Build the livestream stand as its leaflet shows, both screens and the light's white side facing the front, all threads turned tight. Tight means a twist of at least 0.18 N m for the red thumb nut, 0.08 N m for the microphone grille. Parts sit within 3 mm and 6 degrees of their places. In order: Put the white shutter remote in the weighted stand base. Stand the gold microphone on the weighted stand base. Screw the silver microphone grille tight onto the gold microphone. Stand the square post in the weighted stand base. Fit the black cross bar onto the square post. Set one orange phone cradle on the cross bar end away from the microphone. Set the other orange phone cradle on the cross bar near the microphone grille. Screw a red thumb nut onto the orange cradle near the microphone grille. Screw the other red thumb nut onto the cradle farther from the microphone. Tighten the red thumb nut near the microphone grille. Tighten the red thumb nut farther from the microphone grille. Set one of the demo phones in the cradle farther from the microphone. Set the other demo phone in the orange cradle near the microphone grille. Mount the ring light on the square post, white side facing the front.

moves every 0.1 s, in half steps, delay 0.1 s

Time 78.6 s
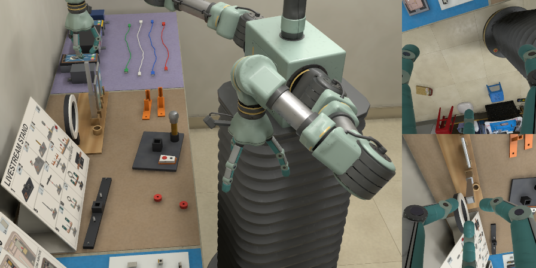C536 R397712673501600500576500436036t500474647i522513647m478513646e463666695 L524692491500600500466500594142t500582647i571459647m429459647e576664454

R504508502500500503500
R506522501
R506540501
R504552502
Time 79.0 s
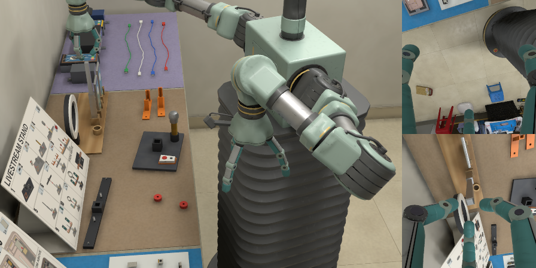C536 R397715673499600500577501436036t500474647i522513647m478513646e463668696 L525692490500600500466500594142t500582647i571459647m429459647e576664454

R503562500
R503568500
R503572500
R503572500
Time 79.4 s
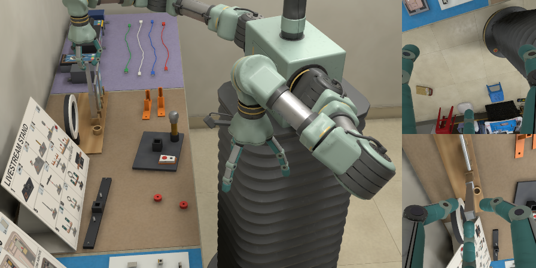C536 R397726673500600500577500436036t500474647i522513647m478513646e463674698 L524692490500600500466500594142t500582647i571459647m429459647e576664454

R503572500
R503570500
R503564500
R503556500
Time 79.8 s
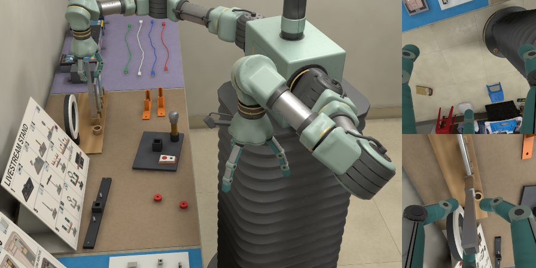C536 R397738673500600500576500436036t500474647i522513647m478513646e463680698 L524692491500600500466500594142t500582647i571459647m429459647e576664454

R504544499
R504532499
R503518500
R503508500
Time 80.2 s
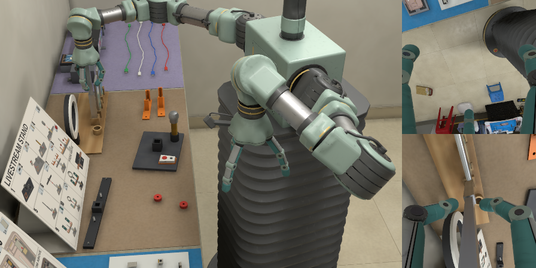C536 R397744673499600500577500436036t500474647i522513647m478513646e464683699 L524692491500600500466500594142t500582647i571459647m429459647e576664454

hold
hold
Rt500505500i497498500m503498500
Rt500513500i490494500m510494500
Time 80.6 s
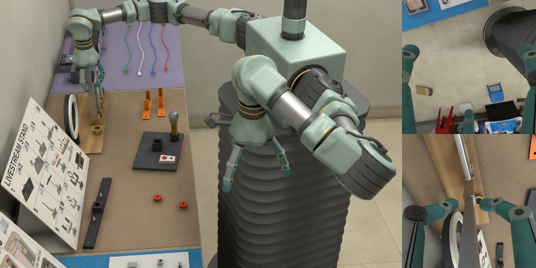C536 R397745673499600500576500436035t500475647i522513647m478513647e464684699 L525692490500600500466500594142t500582647i571459647m429459647e576664454

Ri490494500m510494500
Rt500505498i495497498m505497498
Rt500513493i483490490m517490490
Rt500521487i475486482m524486482
